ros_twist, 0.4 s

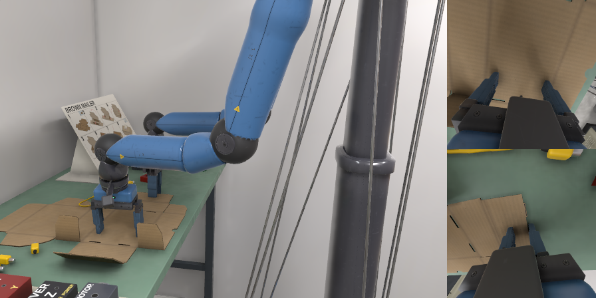R 477 -222 14, 0 7 -100, 0 -100 -7, 31. L 475 69 17, 1 -16 -99, -100 -4 0, 94. Base. Camera 73 984 478, 14 -96 -24, -99 -16 3

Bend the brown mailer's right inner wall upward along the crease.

right_twist: {linear: {x: -0.002, y: 0.017, z: 0.055}, angular: {x: 0.00, y: 0.00, z: 0.00}}
right_gripper: {position: 0.030}
left_twist: {linear: {x: 0.000, y: 0.000, z: 0.000}, angular: {x: 0.00, y: 0.00, z: 0.00}}
left_gripper: {position: 0.094}
cmd_vel: {linear: {x: 0.000, y: 0.000}, angular: {z: 0.000}}
